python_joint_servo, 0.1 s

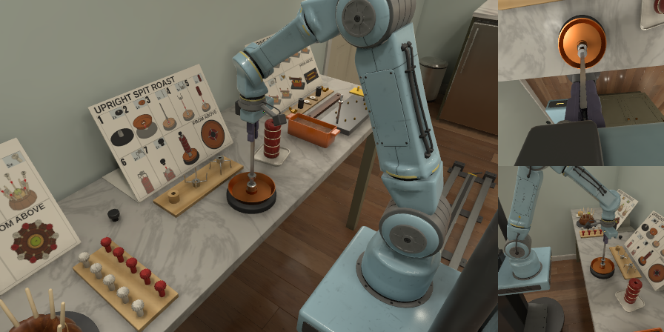R joints -5 19 -12 110 -11 61 -32, 500 -34 218, 0 0 -100, 10 -99 0, 7. Torso joints 535. Base. Camera 5 611 722, 49 -63 -60, -78 -62 1
arm.servo_j([-0.094, 0.324, -0.214, 1.921, -0.196, 1.060, -0.550])
arm.gripper.move(0.007)
torso.move(0.535)
base.move(0.000, 0.000, 0.000)

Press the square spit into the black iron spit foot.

arm.servo_j([-0.093, 0.332, -0.213, 1.929, -0.188, 1.043, -0.547])
arm.gripper.move(0.000)
